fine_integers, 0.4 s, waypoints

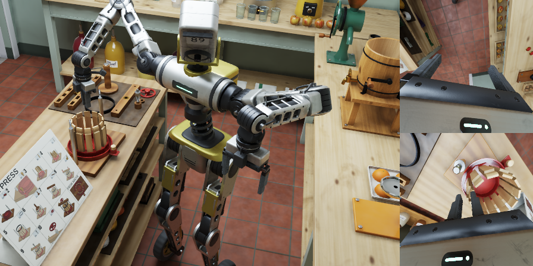R 195 -471 208, 0 1 -100, 21 98 1, 20. L 366 424 427, 0 0 -100, 0 100 0, 110. Base. Camera 1196 858 1273, -65 -47 -60, -61 79 5
19539,-47078,20800,3239,31206,106,2007,36622,42363,42683,-2,-31415,11,11000,0,0,0

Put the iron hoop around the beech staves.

8306,-56319,17102,4867,31037,-6,2007,36622,42365,42685,-1,-31416,2,11000,-1,3,0
